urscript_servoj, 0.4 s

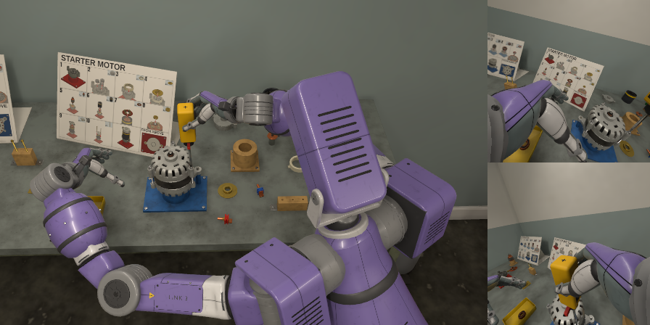R joints 113 18 -56 108 37 -89 104, 577 76 343, 34 62 -70, 93 -33 16, 34, tips 25 28 127, 20 79 127, 3 75 128, -13 70 123. L joints 98 48 -33 63 98 -78 12, 638 280 240, -10 -70 -71, -99 14 0, 96, tips 15 13 123, 21 -105 124, 4 -107 125, -13 -107 122. Torso joints 380. Base. Camera -218 508 1151, 54 -42 -73, -60 -80 2
servoj([1.9691, 0.3084, -0.9838, 1.8873, 0.6479, -1.5552, 1.8180]) # right
rq_move(165) # right
set_thumb([0.025, 0.028, 0.127]) # right
set_index([0.020, 0.079, 0.127]) # right
set_middle([0.003, 0.075, 0.128]) # right
set_ring([-0.013, 0.070, 0.123]) # right
servoj([1.7020, 0.8364, -0.5823, 1.0912, 1.7040, -1.3560, 0.2068]) # left
rq_move(0) # left
set_thumb([0.015, 0.013, 0.123]) # left
set_index([0.021, -0.105, 0.124]) # left
set_middle([0.004, -0.107, 0.125]) # left
set_ring([-0.013, -0.107, 0.122]) # left
set_torso([0.380])
set_base([0.000, 0.000, 0.0000])

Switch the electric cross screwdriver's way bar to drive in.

servoj([1.9683, 0.3187, -0.9975, 1.8965, 0.6477, -1.5464, 1.8296]) # right
rq_move(204) # right
set_thumb([0.019, 0.067, 0.111]) # right
set_index([0.021, 0.062, 0.124]) # right
set_middle([0.004, 0.062, 0.124]) # right
set_ring([-0.012, 0.061, 0.121]) # right
servoj([1.7002, 0.8357, -0.5825, 1.0897, 1.7040, -1.3550, 0.2051]) # left
set_middle([0.004, -0.106, 0.125]) # left
set_ring([-0.013, -0.107, 0.121]) # left
